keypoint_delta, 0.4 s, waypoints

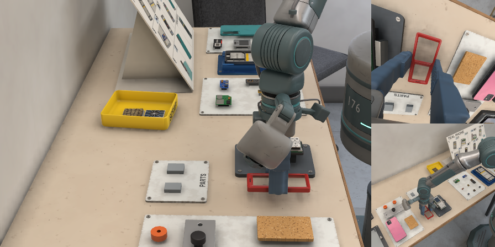R 141 618 895, 0 100 -10, -7 -10 -99, 45. Camera 652, -2 48 88, 100 3 0

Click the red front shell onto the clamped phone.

R501474511499500489500501508
